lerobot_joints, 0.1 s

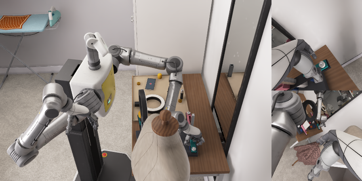R joints 125 146 -66 126 -46 113 158, 129 -427 570, -3 -23 -97, 76 63 -17, 104, tips 9 -10 133, 25 112 135, 7 113 135, -11 113 131. L joints 87 18 -100 95 46 -76 122, 645 -107 173, 3 -6 -100, -98 -20 -2, 19, tips 16 -26 122, 17 -76 124, 7 -47 80, -11 -44 71. Torso joints 796. Base. Camera 588 -1190 1515, -19 73 -65, 98 22 -4
{"right_j1.pos": 125.0, "right_j2.pos": 146.5, "right_j3.pos": -66.1, "right_j4.pos": 125.6, "right_j5.pos": -46.4, "right_j6.pos": 113.1, "right_j7.pos": 158.5, "right_grip.pos": 100, "right_thumb_x.pos": 8.8, "right_thumb_y.pos": -10.0, "right_thumb_z.pos": 133.0, "right_index_x.pos": 24.9, "right_index_y.pos": 112.3, "right_index_z.pos": 134.9, "right_middle_x.pos": 6.5, "right_middle_y.pos": 112.7, "right_middle_z.pos": 135.3, "right_ring_x.pos": -11.4, "right_ring_y.pos": 113.1, "right_ring_z.pos": 131.3, "left_j1.pos": 87.1, "left_j2.pos": 18.2, "left_j3.pos": -100.3, "left_j4.pos": 95.3, "left_j5.pos": 46.0, "left_j6.pos": -76.1, "left_j7.pos": 122.5, "left_grip.pos": 19, "left_thumb_x.pos": 15.6, "left_thumb_y.pos": -25.8, "left_thumb_z.pos": 122.3, "left_index_x.pos": 17.1, "left_index_y.pos": -75.9, "left_index_z.pos": 123.5, "left_middle_x.pos": 6.8, "left_middle_y.pos": -46.8, "left_middle_z.pos": 79.9, "left_ring_x.pos": -10.7, "left_ring_y.pos": -43.7, "left_ring_z.pos": 71.1, "t1.pos": 795.8, "forward.pos": 0.0, "left.pos": 0.0, "turn_left.pos": 0.0}

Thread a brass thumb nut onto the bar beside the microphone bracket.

{"right_j1.pos": 125.0, "right_j2.pos": 146.5, "right_j3.pos": -66.1, "right_j4.pos": 125.6, "right_j5.pos": -46.4, "right_j6.pos": 113.1, "right_j7.pos": 158.5, "right_grip.pos": 100, "right_thumb_x.pos": 8.8, "right_thumb_y.pos": -9.9, "right_thumb_z.pos": 133.1, "right_index_x.pos": 24.9, "right_index_y.pos": 112.2, "right_index_z.pos": 134.9, "right_middle_x.pos": 6.5, "right_middle_y.pos": 112.7, "right_middle_z.pos": 135.4, "right_ring_x.pos": -11.4, "right_ring_y.pos": 113.0, "right_ring_z.pos": 131.4, "left_j1.pos": 87.3, "left_j2.pos": 18.4, "left_j3.pos": -100.2, "left_j4.pos": 95.5, "left_j5.pos": 46.1, "left_j6.pos": -76.0, "left_j7.pos": 122.0, "left_grip.pos": 19, "left_thumb_x.pos": 15.1, "left_thumb_y.pos": -25.2, "left_thumb_z.pos": 122.4, "left_index_x.pos": 16.8, "left_index_y.pos": -75.5, "left_index_z.pos": 123.7, "left_middle_x.pos": 6.8, "left_middle_y.pos": -47.4, "left_middle_z.pos": 79.4, "left_ring_x.pos": -10.7, "left_ring_y.pos": -43.7, "left_ring_z.pos": 71.2, "t1.pos": 795.8, "forward.pos": -0.1, "left.pos": 0.2, "turn_left.pos": 0.0}
